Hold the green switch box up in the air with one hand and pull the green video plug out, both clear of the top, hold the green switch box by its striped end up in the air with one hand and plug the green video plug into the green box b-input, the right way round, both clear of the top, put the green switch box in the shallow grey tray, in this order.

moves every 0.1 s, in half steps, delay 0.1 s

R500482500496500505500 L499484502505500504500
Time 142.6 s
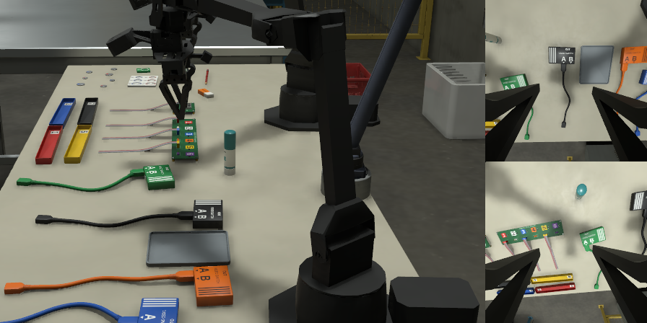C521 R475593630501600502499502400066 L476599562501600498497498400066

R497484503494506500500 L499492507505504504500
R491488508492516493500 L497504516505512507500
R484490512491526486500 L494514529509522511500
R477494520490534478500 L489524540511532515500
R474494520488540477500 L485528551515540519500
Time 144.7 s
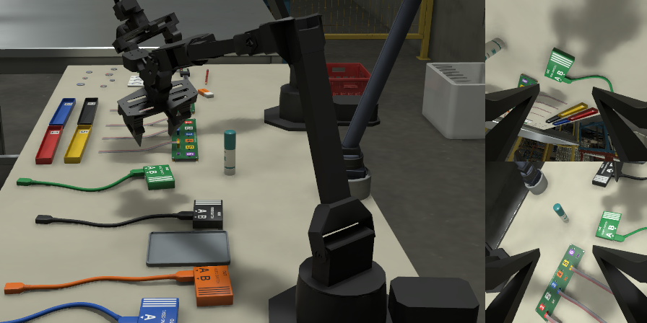C521 R464601641552579468424526441066 L461623595481586547413507451066

R483500517501536469500 L493554520520532517500
R485498514501534472500 L493546515517526514500
R488496514500528476500 L491538513514518512500
R492492509499522483500 L491522511512510508500
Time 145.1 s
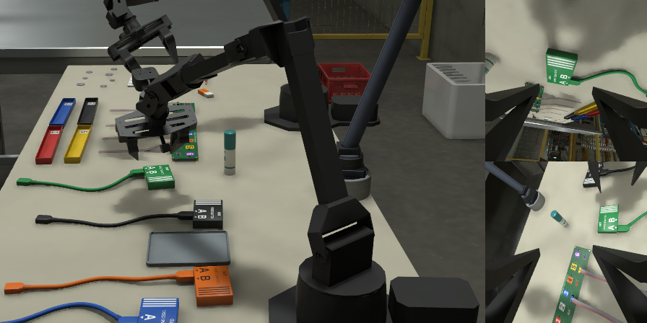C521 R461603644558569457419542459066 L460634599485579559404501473066

hold
hold
hold
R500490500498502499500 L493490502
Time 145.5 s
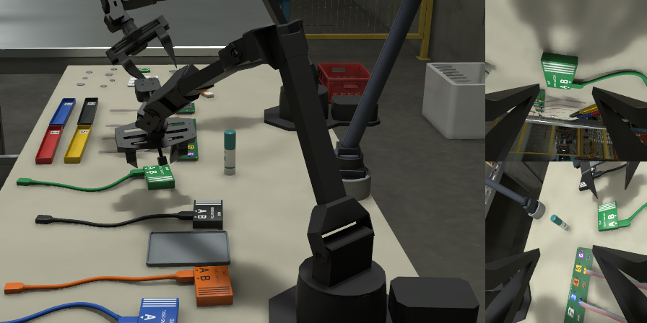C521 R460603645559566453419547464066 L460637600485577562403500477066

R499492502499508492500 L498494514503502505500
R499492502500516484500 L505498528503506508500
R499490502501524477500 L513508537505508510500
R497488503502528473500 L517516544505510510500
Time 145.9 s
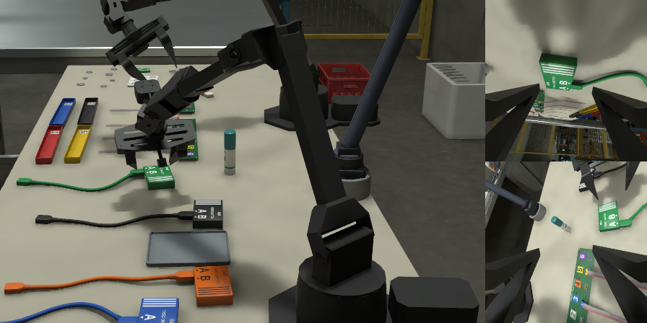C521 R461603644560564452420550467066 L460639601485577562403499477066

R497478503502532473500 L514524544505508510500
R500470503501532474500 L506528539
R500468503500530479500 L498522533505502507500
R500466503499524483500 L493512526
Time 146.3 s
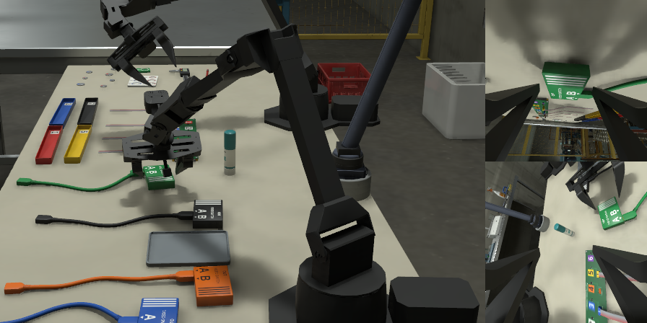C521 R460603645562556445425564481066 L463646605485577562402496481066

R500466503497516492500 L492498522
hold
hold
hold
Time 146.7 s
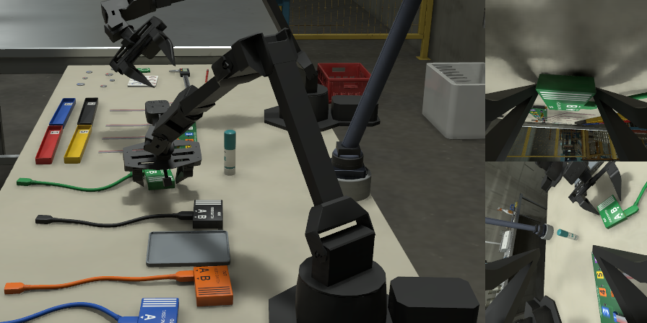C521 R460603645561550439431571489066 L463651606485577562402496482066

R502470501496502505476 L495476515505502504460
L495476515505502504460
L495476515505502504460
R502470501498502506500 L495478515505500504460
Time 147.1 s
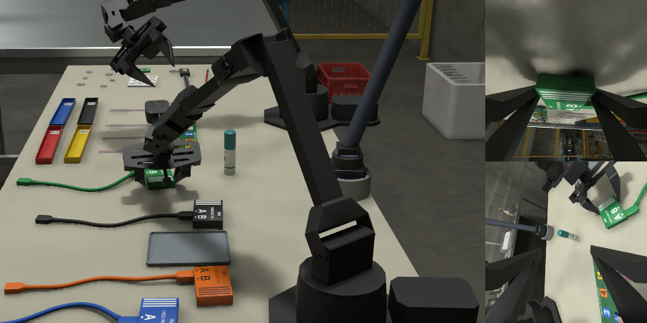C521 R460603645561550439431571489056 L463651607485577562402496482055

L497478513505500504490
L497478513506500502490
R502472501496504505500 L497474513507500504490
R498482499498508496500 L495452515
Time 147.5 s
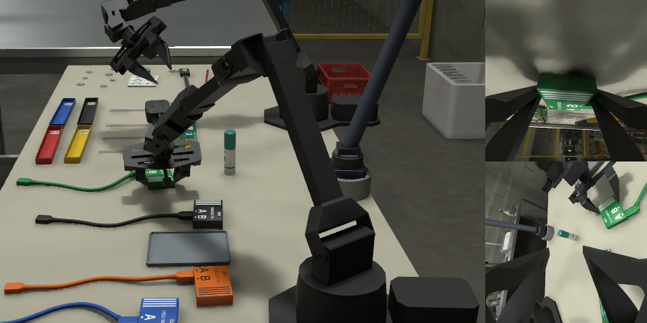C521 R460603644561550439431572489042 L463651607485577562402496482055

R497490495500516484500 L494428513509500505500
R499484492501524477500 L497402513
R499478489501530472500 L495376515
R500486482502530467500 L491360511513502509500
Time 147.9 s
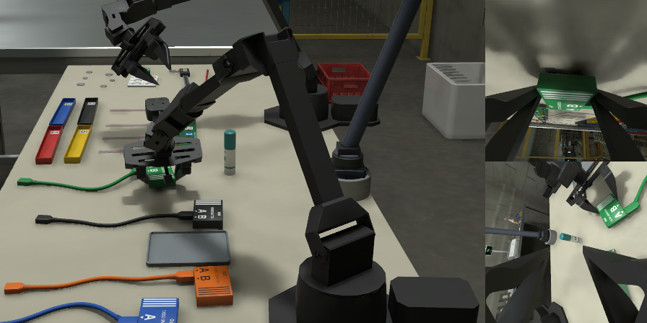C521 R460603643561545435438578496042 L463648606486578562402497482055

R501492472503530466500 L489360504515502507500
R499498462503530463500 L497366492516506503500
R500502455503532460500 L502374483518508497500
R502506446503530460500 L508382473521512494500
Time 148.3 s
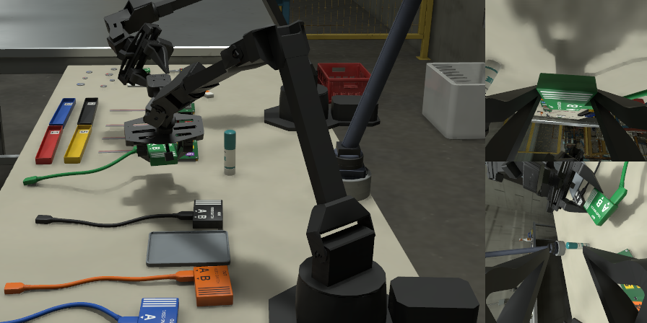C521 R460604639557535426456589508042 L465635606488576564401498485055

R503512442503530460500 L517394465523514491500
R500514436502528462500 L523404462526516488500
R500514433500528460500 L526410461527518487500
R498512432500528460500 L525414466526516488500
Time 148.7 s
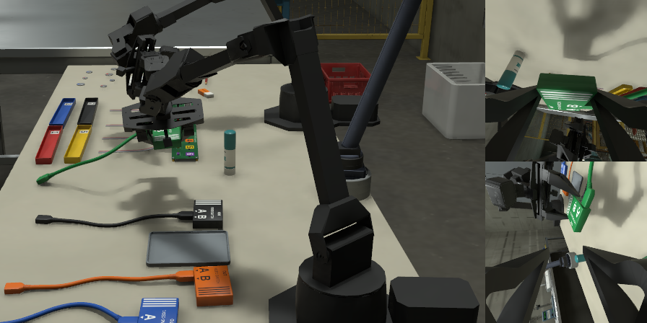C521 R460608631551525418479596517042 L468625600500571571400505494055

R500510433500528457500 L523420467525514490500
R500510436500526460500 L519428475522512493500
R500510439500526460500 L516436479520510496500
R502508446500522466500 L507446485
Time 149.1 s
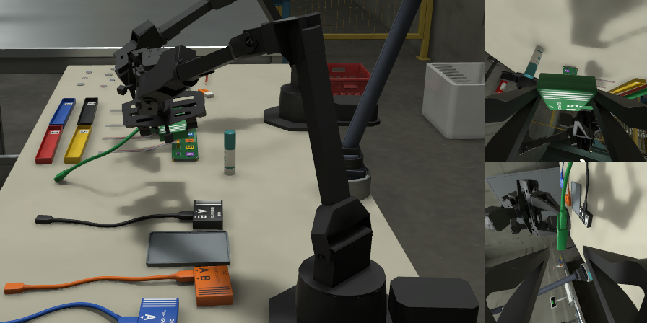C521 R459611621543516411504598520042 L472619595511563576401513504055

R502504454499520470500
R502498467
hold
hold
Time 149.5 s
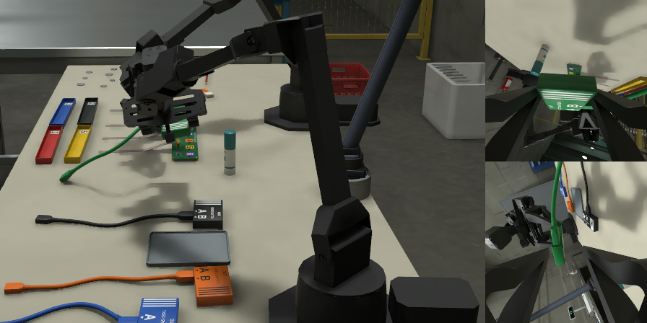C521 R460614615536511407520596519042 L473618594514562578401515506055

hold
R501470487495510503500
R500456473493518508500
R501446453492522509500
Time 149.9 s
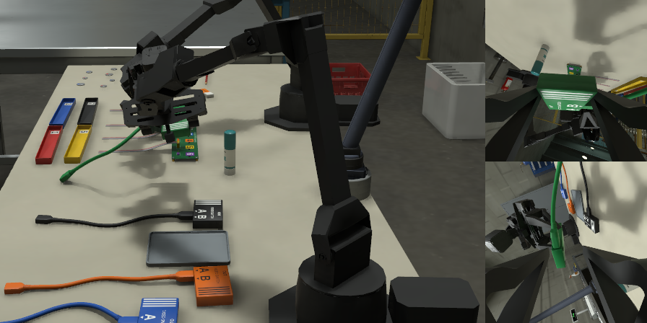C521 R459615614533511406523596519042 L473618594514562578401515506055

R505440436492520512500
R507460434493514508500
R506478441
R502482462495504503500
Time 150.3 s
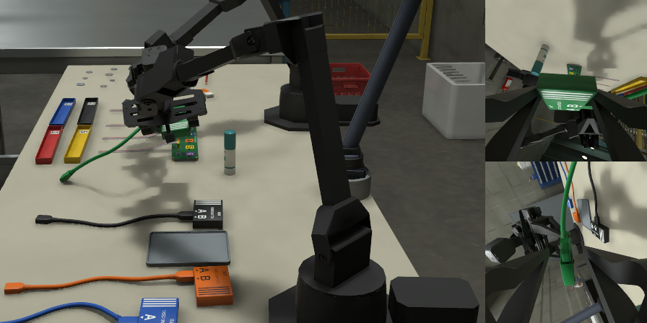C521 R459612606523511403522596516042 L473618594514561578401515506055

hold
hold
hold
R495478493496500505460
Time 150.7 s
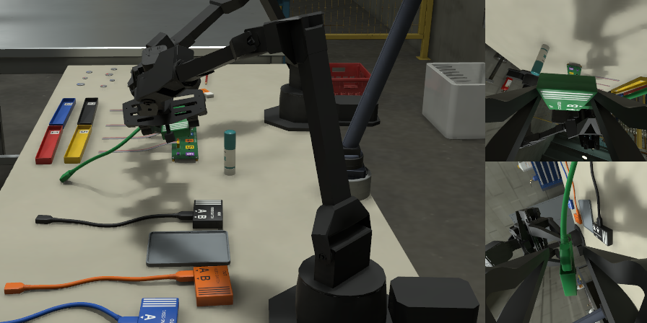C521 R460613603522510403523596515042 L473618594514561578401515506055

R495478493496500505460
R497478495496500505460
hold
hold
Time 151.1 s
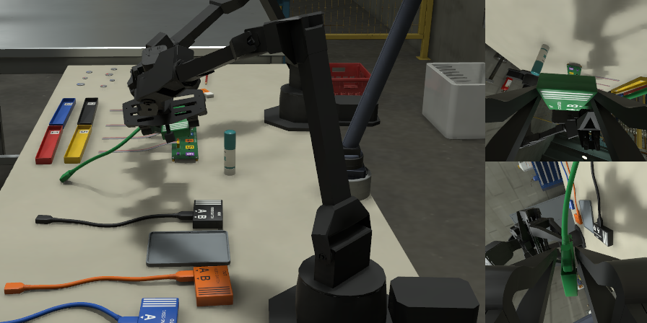C521 R459612603522510403522596515018 L473618594514561578401515506055

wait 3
R494478498496502505500 L499464502507500504500
R479474509496506505500 L518466510506506502500
R462470523495512506500 L540470518506512502500
R446468535495516506500 L560470526506518502500
R431468543493522505500 L577470533507522501500
R420468550493524505500 L589468535507526501500
R413470554493526505500 L600468537507530501500
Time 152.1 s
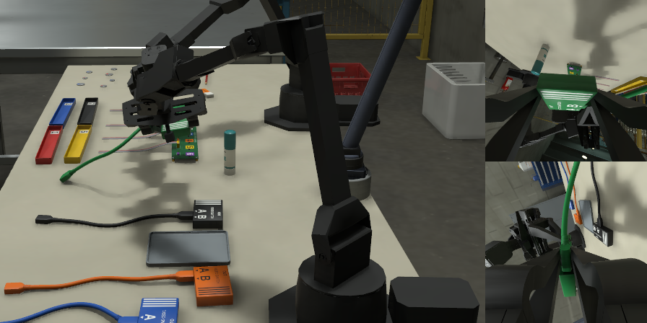C521 R459613603522510403522596515010 L473617594514561578401515506055

R410470557 L606466539506532502500
R409470559 L611466540506534502500
R411468560 L613466540506534502500
L616466540506536502500
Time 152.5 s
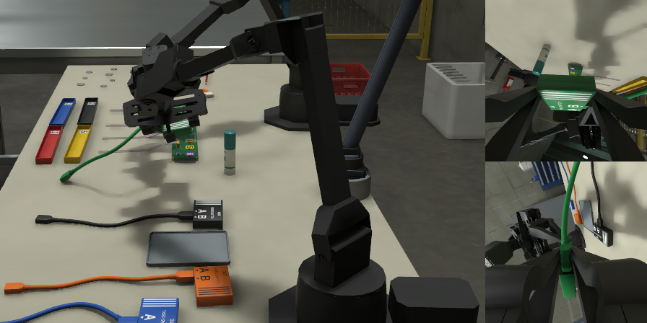C521 R459613603522510403522596515010 L474617594515561578401516507055

R413468560493524505500 L616466540506536502500
R416468560 L619466540505538504500
R416468560492524503500
R416468557492524503500 L613466540506536505500
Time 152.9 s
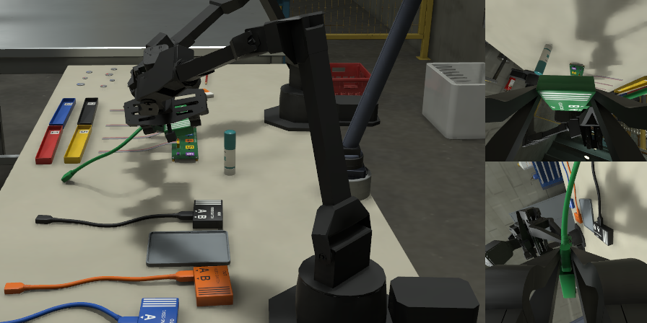C521 R460613603523510403522596515010 L475617594517561577402516509055

R418468545493522505500 L599468536506532505500
R420472534495520506500 L583470530506526505500
R425478517493516508500 L564472524506518502500
R432484502495514509500 L544474520506510502500
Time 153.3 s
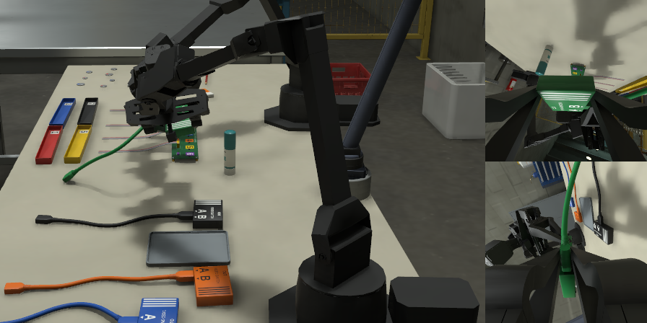C521 R460612603524509403521597515010 L475617593517561577402515509055

R445488487496510507500 L527476515506504502500
R457492476496508507500 L514476515506500502500
R471492469496504507500 L508474515506498502500
R482492469498502506500 L508472518506500502500
